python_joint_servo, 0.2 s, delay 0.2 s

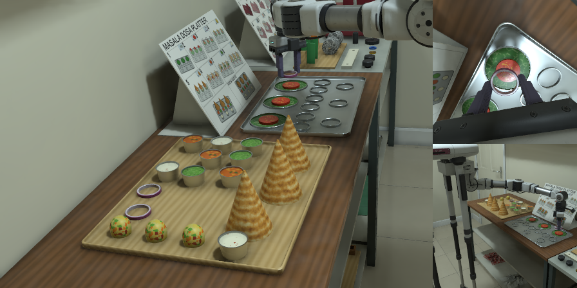R joints 22 85 91 55 93 87 -32, 673 -506 60, -1 1 -100, -71 -71 0, 52. Torso joints 642. Base. Camera 267 1252 631, 33 -85 -41, -94 -32 -10
arm.servo_j([0.376, 1.481, 1.590, 0.967, 1.629, 1.510, -0.563])
arm.gripper.move(0.052)
torso.move(0.642)
base.move(0.000, 0.000, 0.000)

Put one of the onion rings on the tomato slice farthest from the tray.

arm.servo_j([0.420, 1.438, 1.609, 0.895, 1.650, 1.459, -0.538])
arm.gripper.move(0.050)
